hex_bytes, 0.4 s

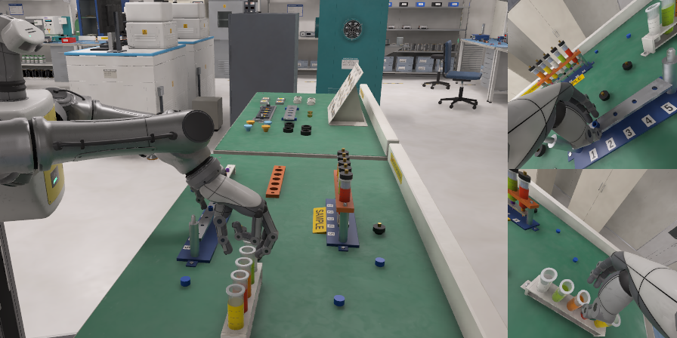R -19 416 761, 0 100 0, 99 0 -14, 41, tips 14 22 134, 26 79 135, 6 79 135, -11 44 71. L -117 503 1154, -1 100 -1, -99 -1 13, 20, tips 16 -34 134, 26 -71 135, 7 -69 135, -11 -45 63. Base. Camera 567, 0 33 94, 100 0 0

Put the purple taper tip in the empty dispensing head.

8008008008008008009AD8008008008008008008008008008008008007E77FE700800800800C4380080080080081E80080080080080180983A800800800
